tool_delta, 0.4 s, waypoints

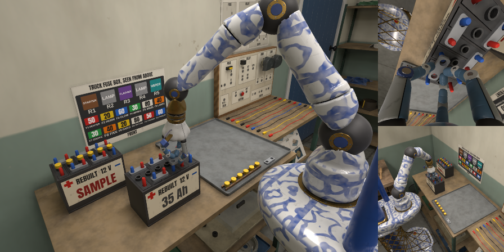R -64 464 694, -7 99 8, -64 -10 76, 15, tips 0 -22 147, 6 10 143, -6 10 143. Base. Camera 666, -2 45 90, 100 4 0

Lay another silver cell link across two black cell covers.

R500499509500500500485t500517492i492488492m508488492 B500500500
